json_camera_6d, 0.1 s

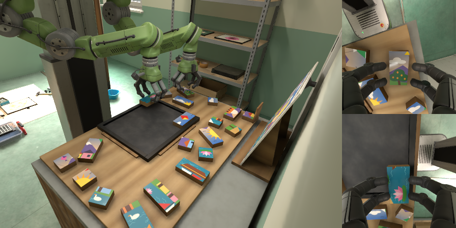R -87 -66 854, -5 84 55, -78 -37 50, 38, tips 18 -27 131, 18 26 131, -18 26 131, -18 -27 131. L 72 -123 981, -5 83 55, 84 -26 47, 48, tips 18 32 130, 18 -32 130, -18 -32 130, -18 32 130. Base. Camera 1323, 5 -83 -55
{"right": {"position": [-0.087, -0.066, 0.854], "rotation": [-0.619, 0.405, -0.673, -0.784, -0.372, 0.497], "gripper": 0.038, "thumb": [0.018, -0.027, 0.131], "index": [0.018, 0.026, 0.131], "middle": [-0.018, 0.026, 0.131], "ring": [-0.018, -0.027, 0.131]}, "left": {"position": [0.072, -0.123, 0.981], "rotation": [-0.539, -0.487, 0.687, 0.841, -0.261, 0.474], "gripper": 0.048, "thumb": [0.018, 0.032, 0.130], "index": [0.018, -0.032, 0.130], "middle": [-0.018, -0.032, 0.130], "ring": [-0.018, 0.032, 0.130]}, "base": [0.000, 0.000, 0.000]}

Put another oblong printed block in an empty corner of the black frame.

{"right": {"position": [-0.088, -0.064, 0.853], "rotation": [-0.619, 0.405, -0.673, -0.784, -0.372, 0.498], "gripper": 0.023, "thumb": [0.018, -0.022, 0.129], "index": [0.018, 0.018, 0.128], "middle": [-0.018, 0.018, 0.128], "ring": [-0.018, -0.018, 0.128]}, "left": {"position": [0.073, -0.122, 0.981], "rotation": [-0.539, -0.486, 0.688, 0.841, -0.261, 0.474], "gripper": 0.048, "thumb": [0.018, 0.031, 0.130], "index": [0.018, -0.032, 0.130], "middle": [-0.018, -0.032, 0.130], "ring": [-0.018, 0.032, 0.130]}, "base": [0.000, 0.000, 0.000]}
